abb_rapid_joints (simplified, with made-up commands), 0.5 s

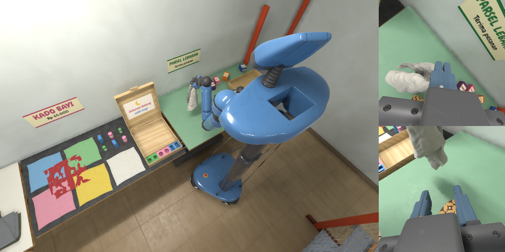R joints 14 -11 114 58 -80 -70, 460 -118 1066, 47 75 -47, 84 -54 0, 40. L joints -21 18 132 -16 -103 50, 562 91 1271, 74 0 -67, 42 -78 46, 2. Torso joints 835. Base. Camera -315 749 2323, 43 -33 -84, -54 -84 5
T_ROB_R: MoveAbsJ [14.1,-11.4,114.3,58.2,-80.5,-69.7], v10, fine, tool0;
T_ROB_R: g_MoveTo 40.0;
T_ROB_L: MoveAbsJ [-21.5,18.0,131.6,-16.1,-103.3,49.6], v10, fine, tool0;
T_ROB_L: g_MoveTo 1.9;
Set_torso [835.3];
Set_base [0.0,0.0,0.0];

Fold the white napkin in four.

T_ROB_L: MoveAbsJ [-21.1,18.2,131.1,-15.5,-103.6,28.1], v10, fine, tool0;
T_ROB_L: g_MoveTo 0.0;
